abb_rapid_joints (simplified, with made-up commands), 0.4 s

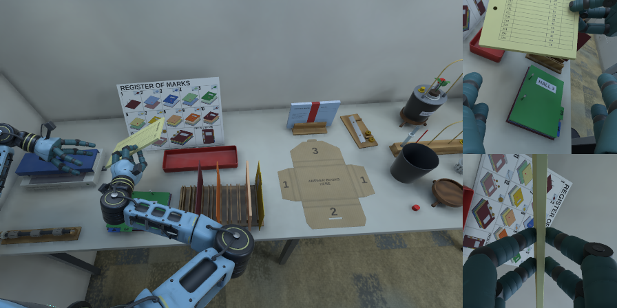R joints 55 42 -74 127 -6 -71 51, 551 -64 280, 94 19 -27, 16 46 87, 1, tips 19 -8 130, 19 9 130, -19 8 131, -19 -9 130. L joints 41 21 -12 75 -94 97 -127, 553 117 240, -1 -87 -49, -87 -24 43, 112, tips 19 66 131, 19 -66 131, -19 -66 131, -19 66 131. Torso joints 740. Base. Camera 106 -427 909, 58 6 -81, 6 -100 -3
T_ROB_R: MoveAbsJ [55.1,41.9,-73.7,126.6,-5.8,-71.1,50.5], v10, fine, tool0;
T_ROB_R: g_MoveTo 0.6;
T_ROB_R: Set_thumb [18.5,-8.0,129.9];
T_ROB_R: Set_index [18.6,8.8,130.4];
T_ROB_R: Set_middle [-18.6,8.3,131.2];
T_ROB_R: Set_ring [-18.6,-8.6,130.2];
T_ROB_L: MoveAbsJ [41.5,20.6,-11.7,75.2,-93.9,96.8,-127.4], v10, fine, tool0;
T_ROB_L: g_MoveTo 111.7;
T_ROB_L: Set_thumb [18.5,66.1,131.0];
T_ROB_L: Set_index [18.6,-66.1,131.0];
T_ROB_L: Set_middle [-18.6,-66.1,131.0];
T_ROB_L: Set_ring [-18.6,66.1,131.0];
Set_torso [740.4];
Set_base [0.0,0.0,0.0];

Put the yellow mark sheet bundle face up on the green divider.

T_ROB_R: MoveAbsJ [37.3,33.8,-85.6,123.4,-43.8,-81.1,75.6], v300, fine, tool0;
T_ROB_R: g_MoveTo 0.0;
T_ROB_R: Set_thumb [18.5,20.5,110.4];
T_ROB_R: Set_index [18.6,-32.2,93.5];
T_ROB_R: Set_middle [-18.6,-35.0,92.5];
T_ROB_R: Set_ring [-18.6,32.2,95.0];
Set_base [0.1,-0.2,0.0];
